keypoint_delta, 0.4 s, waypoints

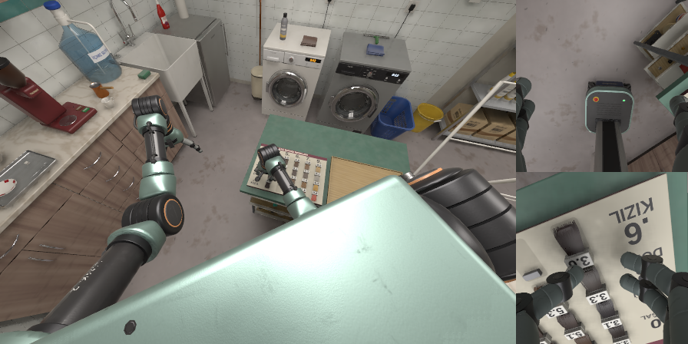R 40 775 418, -1 99 13, -83 -8 55, 34, tips 0 -26 145, 12 26 147, -12 25 146. L -312 578 407, 0 100 0, 91 0 41, 126, tips 0 75 145, 12 -74 147, -12 -74 147. Base. Head -24 60. Camera 829, 0 87 50, 100 0 0

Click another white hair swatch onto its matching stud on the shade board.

R500516499494499503502499498t500500500i500501500m500500500 L500500500499500500499500500 B500500500
